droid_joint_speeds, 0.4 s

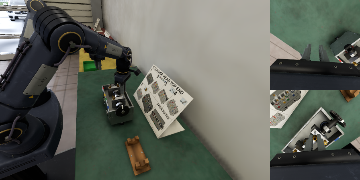R joints -17 45 5 80 -25 65 -99, 529 -66 202, 0 0 -100, -75 -66 0, 12. L joints 26 28 29 96 -37 64 -132, 472 280 207, 0 0 -100, 49 -87 0, 23. Torso joints 578. Base. Camera 297 -611 629, 41 71 -58, 88 -46 5

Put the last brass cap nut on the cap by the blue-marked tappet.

[0.02, 0.08, -0.02, 0.06, -0.03, -0.14, 0.03, 1.00, 0.00, 0.00, 0.00, 0.00, 0.00, 0.00, 0.00, 0.79, 0.000, 0.000, 0.000, 0.000]
